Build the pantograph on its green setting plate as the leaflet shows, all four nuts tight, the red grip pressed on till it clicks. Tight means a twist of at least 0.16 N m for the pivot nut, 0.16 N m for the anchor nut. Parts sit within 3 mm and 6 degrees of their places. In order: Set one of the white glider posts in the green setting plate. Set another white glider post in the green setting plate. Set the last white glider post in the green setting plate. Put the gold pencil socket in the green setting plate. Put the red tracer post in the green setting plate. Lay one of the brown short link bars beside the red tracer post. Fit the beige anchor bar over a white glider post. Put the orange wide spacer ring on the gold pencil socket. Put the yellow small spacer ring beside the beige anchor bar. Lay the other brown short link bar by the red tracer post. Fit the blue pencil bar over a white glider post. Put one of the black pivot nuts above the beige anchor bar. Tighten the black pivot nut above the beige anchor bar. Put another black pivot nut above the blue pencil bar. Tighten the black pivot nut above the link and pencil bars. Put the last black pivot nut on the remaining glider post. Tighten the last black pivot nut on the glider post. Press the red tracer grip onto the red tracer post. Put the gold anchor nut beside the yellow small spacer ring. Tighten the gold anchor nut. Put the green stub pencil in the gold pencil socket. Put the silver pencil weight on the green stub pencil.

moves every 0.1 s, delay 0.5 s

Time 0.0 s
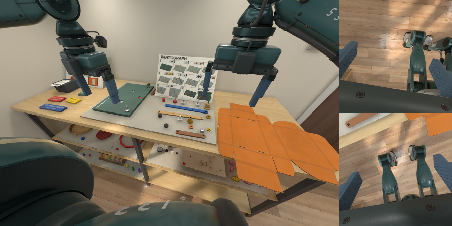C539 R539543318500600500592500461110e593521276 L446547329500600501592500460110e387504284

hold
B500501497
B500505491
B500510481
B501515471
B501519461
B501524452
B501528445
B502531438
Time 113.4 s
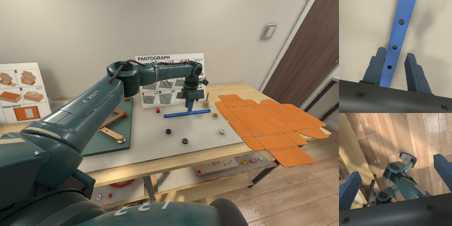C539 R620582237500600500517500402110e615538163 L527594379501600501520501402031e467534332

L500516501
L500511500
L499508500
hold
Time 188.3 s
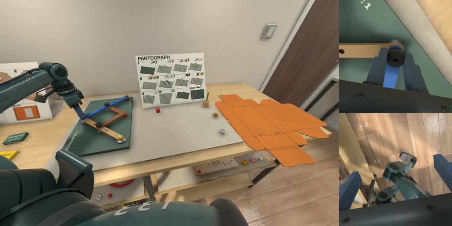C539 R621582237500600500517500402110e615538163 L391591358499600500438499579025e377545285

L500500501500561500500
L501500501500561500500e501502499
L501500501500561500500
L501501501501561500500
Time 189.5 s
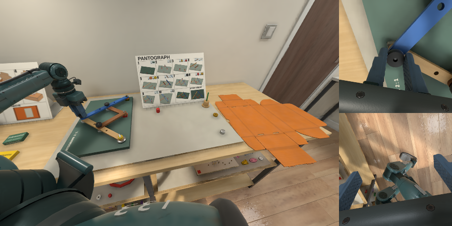C539 R620582237500600500517500402110e615538163 L391591359500600500592500461025e377545285

Re501500500 L501500500500561500500e500503500
L500501500500561500500
L500500500500561499500
L500501500500561499500
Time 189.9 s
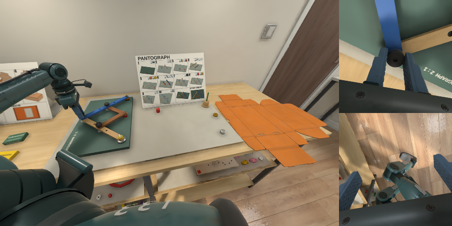C539 R620582237500600500517500402110e615538163 L391591358500600501528500404025e377545285

L500501500500561500500
L500501500500561500500
L500501501500557500500
L500501501500536499500
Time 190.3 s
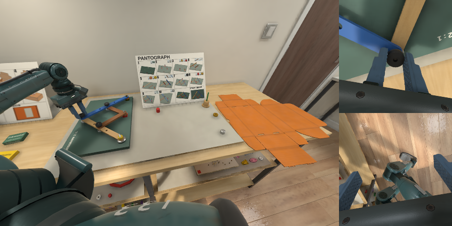C539 R621582237500600500517500402110e615538163 L391591358500600500444500417025e377546285

L500501500500514499500
hold
hold
L501501500500500500514
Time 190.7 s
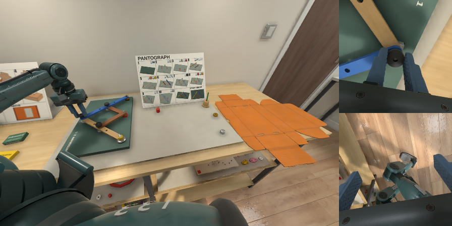C539 R621582237500600500517500402110e615538163 L391591358500600500401500488025e377545285

L501501501500500500506
L500500500
hold
L500500500500496500500
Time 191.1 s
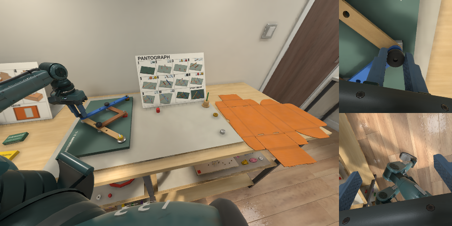C539 R621582237500600500517500402110e615538163 L391591358500600500400500501025e377545285

L500500501500476500500
L500499501500455500500
L500499500500444500500
L500500500500441500500
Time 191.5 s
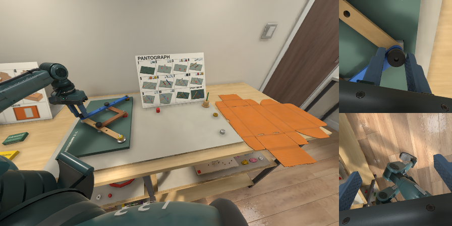C539 R621582237500600500517500402110e615538163 L391591358500600500400500501031e377545285

L500500500500441500500
L500500500500441500500
L500500500501442500500e501503498
L500500500500442500500
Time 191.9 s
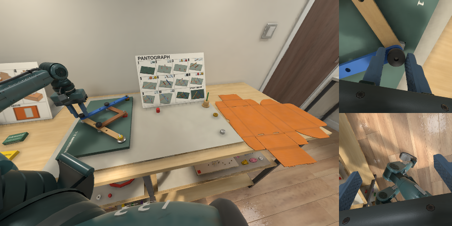C539 R621582237500600500517500402110e615538163 L391591359500600500414500450031e377544285

L500500501500441500500
L500500500500441500500
L500500500500441500500
L500500500500441500500
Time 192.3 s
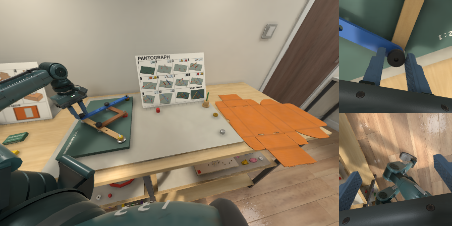C539 R621582237500600500517500402110e615538163 L391591359500600501481501402031e377544285

L500500501500441500500e501502500
L500500500500442500500
L500500500500442500500
L500500500500441500500
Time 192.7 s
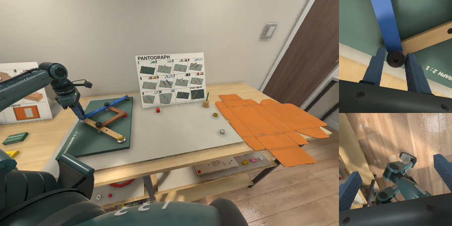C539 R621582237500600500517500402110e615538163 L391591359500600501561501421031e377544285

L500500500501441500500
L500500500501441500500
L499500500500442500500
Re501500500 L500500500500442499500e500503501
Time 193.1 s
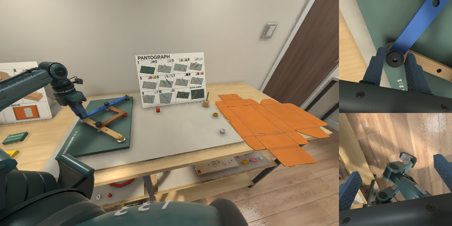C539 R621581237500600500517500402110e615538163 L391590359500600501600500493031e377544285

L500500500501441500500
L500500499501445500484
L500500499500465500500
L500500500
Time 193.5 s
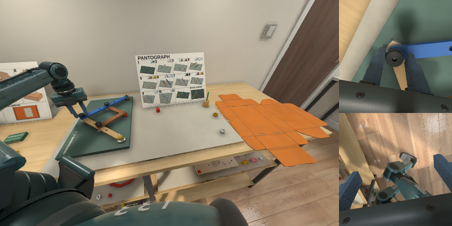C539 R621581237500600500517500402110e615538163 L391590359499600501571500570031e377544285

L500500501500498500500
L500500501500504500500
L500500501500523500500
L500500501500545500500
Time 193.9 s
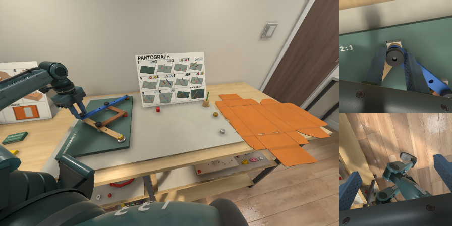C539 R621581237500600500517500402110e615537163 L391590359499600501507499600025e377544285

L500500500500556500500
L500500501500558500500
L500501501500559500500
Re501500500 L500501501500559500500e500503500
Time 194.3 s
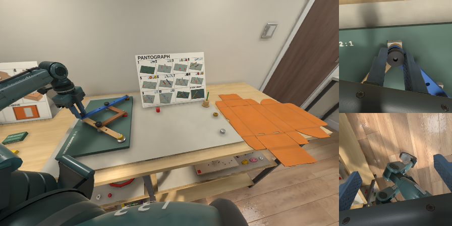C539 R621581237500600500517500402110e615537163 L391590359499600500518500598024e377544285

L500500501500559500500
L500500501500559500500
L500501501501559500500
L500501501501558500500
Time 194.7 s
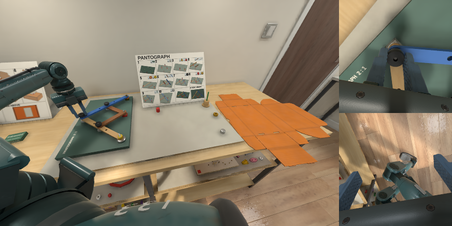C539 R621581237500600500517500402110e615537163 L391590359500600501585500553024e377543285

L500500501501558500500
L500500501500559500500
L500500501501559500500
L500501501501559500500
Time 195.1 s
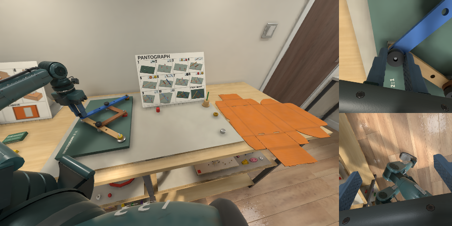C539 R621581237500600500517500402110e615537163 L391590359500600501596500471024e377544285

L500501501501559500500
Re501500500 L500500501501559500500e501503501
L500500501501559500500
L501500501501559500500
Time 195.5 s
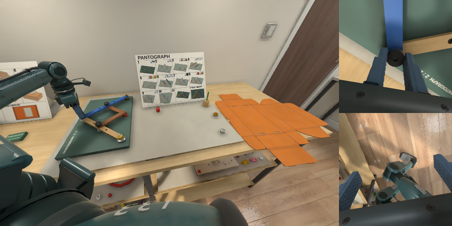C539 R621581237500600500517500402110e615537163 L391590358501600500542500409024e377543285

L501501501501559500500
L501501501500559500500
L501501501500558500500
L501501501500555499500
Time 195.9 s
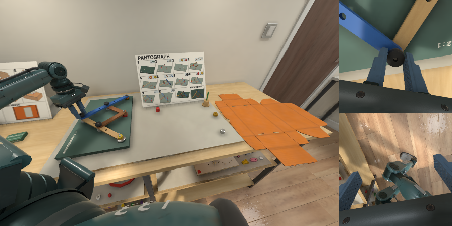C539 R621581237500600500517500402110e615537163 L391590358501600500460500408024e377544285

L501500501501535499500
L501500501501514499500
hold
hold
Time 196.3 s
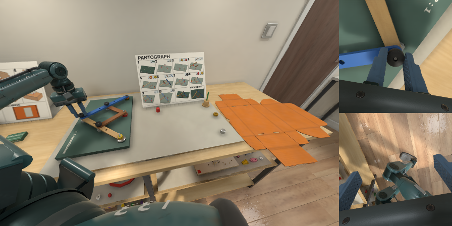C539 R621581237500600500517500402110e615537163 L391590358499600500405499469024e377543285

L501500501500500500514
L501500501500500500506
hold
hold
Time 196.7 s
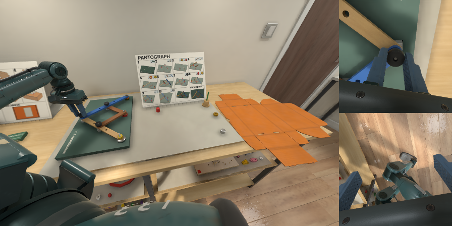C539 R621581237500600500517500402110e615537163 L391590358499600500400499501024e377543285

L500500500500495499500
L500500500500476499500
L500500500501455500500
L500500500500443500500
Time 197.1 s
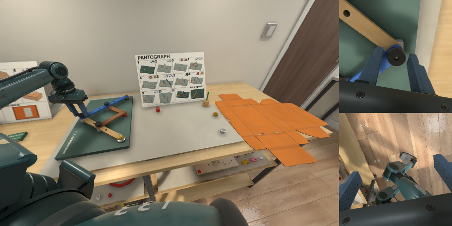C539 R621581237500600500517500402110e615537163 L391590359499600500400499501030e377543285

L500500500500441500500
L500500500500441500500
L500500500500441500500
L500499500500441500500
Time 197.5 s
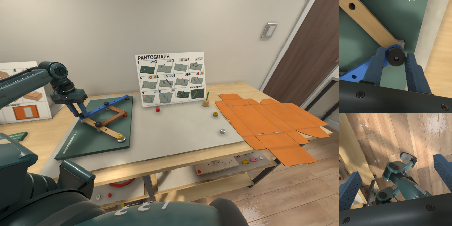C539 R621581237500600500517500402110e615537163 L391590359500600500405500469030e377543285

L500500500500441500500
L500500500500441500500e501502500
L500500500500441500500
L500500500500441500500
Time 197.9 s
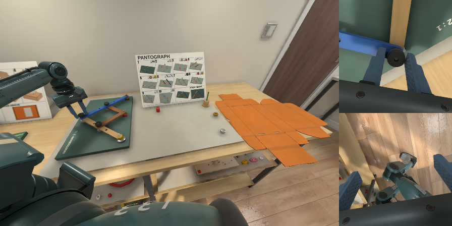C539 R621581237500600500517500402110e615537163 L391590359501600501461501408030e377542285

L500500501500441500500
L499500500500440500500
L500500500500440500500
L500500500500441500500
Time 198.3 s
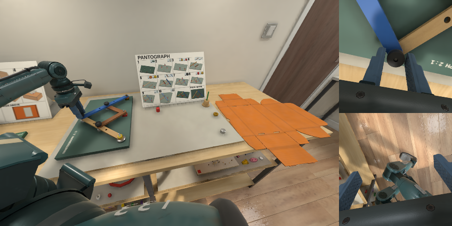C539 R620580237500600500517500402110e615537163 L391589359500600501544501410030e377542285

Re501500500 L500500500501441500500e500503500
L500500500501441500500
L500500500500441500500
L500500500500441500500
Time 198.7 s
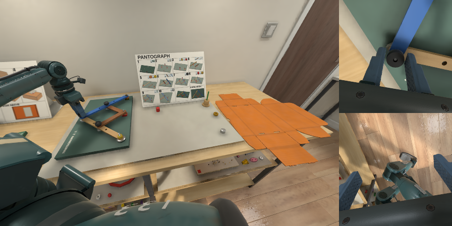C539 R621580237500600500517500402110e615537163 L391589359500600501597500475030e377542285

L500500500500441500500
L500500500500441499500
L500500500501445499484
L500501500500465500500
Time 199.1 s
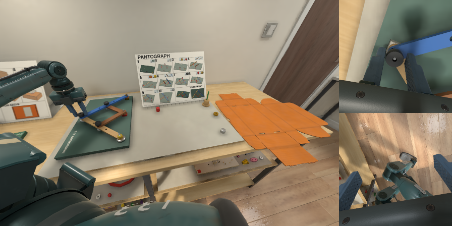C539 R621580237500600500517500402110e615537163 L391589359499600501583500556030e377542285

L500500500500486500500
hold
L500500500500504500500
L500500500500524500500
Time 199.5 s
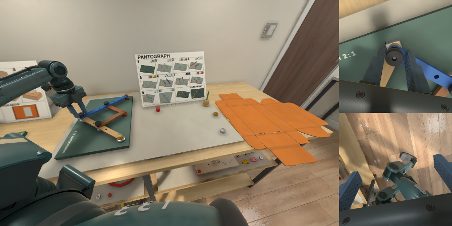C539 R621580237500600500517500402110e615537163 L391589359500600501514499599030e377542285

L500500500500546500500
Re501500500 L500500501500557500500e500503499
L500500501500559500500
L500500501500559500500
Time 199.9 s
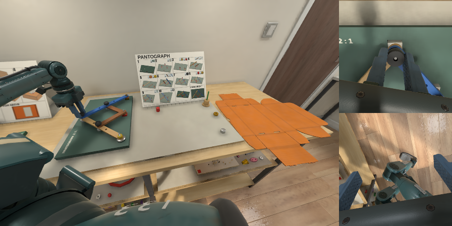C539 R621580237500600500517500402110e615537163 L391589359499600500503500600024e377542285

L500500501501559500500
L500500501501559500500
L500500501500559500500
L500500501500559501500
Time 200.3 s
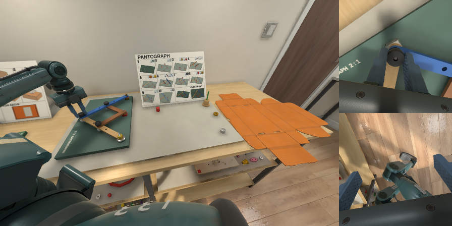C539 R621580237500600500517500402110e615537163 L391589359500600501570500572024e377542285

L500500501501559501500
L500500501501559500500
L500500501500559500500
L500500501500559500500
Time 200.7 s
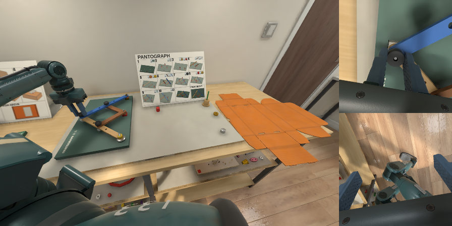C539 R621580237500600500517500402110e615537163 L391589359500600501600500495024e377542285

L500500501501559500500
L500500501501560500500
L500500501501560500500
L500500501501559500500
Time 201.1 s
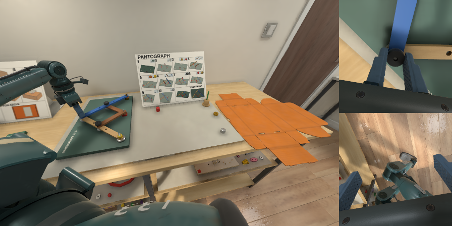C539 R621580237500600500517500402110e615537163 L391589359500600500562500421024e377541285

L500500501501559500500
L500500501501559500500
L500500501501559500500
L500500502501559500500
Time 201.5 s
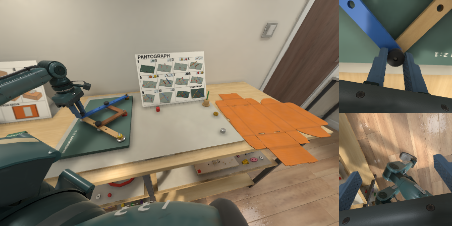C539 R621580237500600500517500402110e615537163 L391589358501600500481500402024e377541285

L500500502501556500500
L500500501501536500500
L501500501500514500500
hold
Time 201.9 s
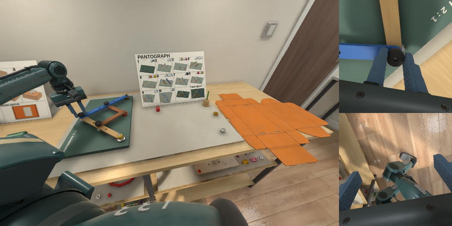C539 R621580237500600500517500402110e615537163 L391589358500600500414500449024e377541285

hold
L501500501501500499514
L501500501501500499507
L500500500
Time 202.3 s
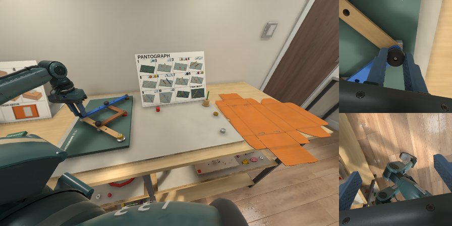C539 R621580237500600500517500402110e615537163 L391589359499600500400499500024e377540285

hold
L500500499500496500500
L500500500500477500500
L500499500500455500500
